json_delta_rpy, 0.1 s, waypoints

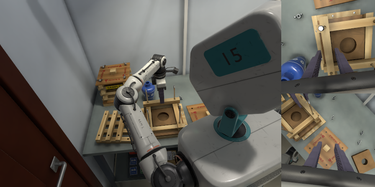R 378 -207 269, 36 13 -92, 34 -94 0, 40. L 534 19 132, 0 0 -100, -94 33 0, 42. Base. Camera -154 321 846, 73 -19 -66, -37 -92 -14

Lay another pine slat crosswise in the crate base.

{"right": {"position": {"x": -0.6, "y": 0.3, "z": -0.5}, "rotation": {"roll": 0.2, "pitch": -0.3, "yaw": -0.5}}, "left": {"position": {"x": -0.4, "y": 13.8, "z": 71.1}, "rotation": {"roll": 0.0, "pitch": 0.0, "yaw": 4.0}}}
